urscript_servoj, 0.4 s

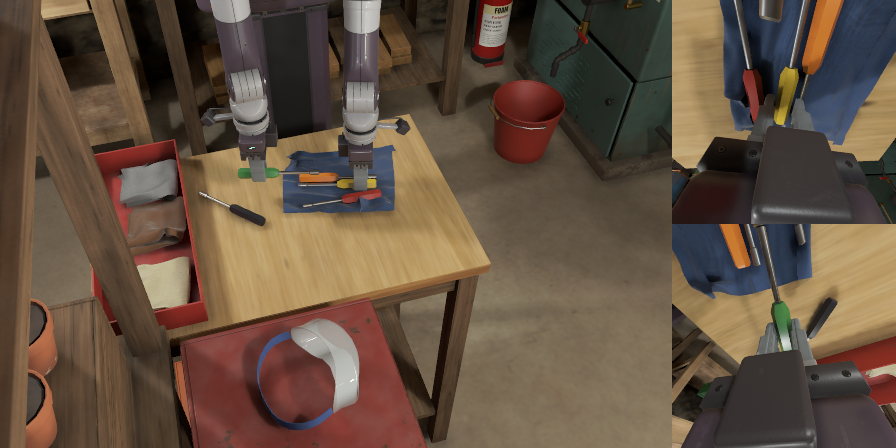R joints -4 57 11 94 1 19 -73, 470 -157 877, -1 1 -100, 97 -23 -1, 22. L joints -17 71 8 77 0 24 -87, 496 55 826, 0 0 -100, -97 24 0, 28. Torso joints 812. Base. Camera 1555 -219 1874, -66 14 -74, 23 97 -3
servoj([-0.0760, 0.9925, 0.1990, 1.6340, 0.0179, 0.3240, -1.2771]) # right
rq_move(197) # right
servoj([-0.2965, 1.2387, 0.1342, 1.3478, 0.0075, 0.4223, -1.5210]) # left
rq_move(180) # left
set_torso([0.812])
set_base([0.000, 0.000, 0.0000])

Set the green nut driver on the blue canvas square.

rq_move(255) # right
servoj([-0.2961, 1.2011, 0.1266, 1.3634, 0.0076, 0.4520, -1.5037]) # left
set_base([0.000, 0.000, -0.0002])
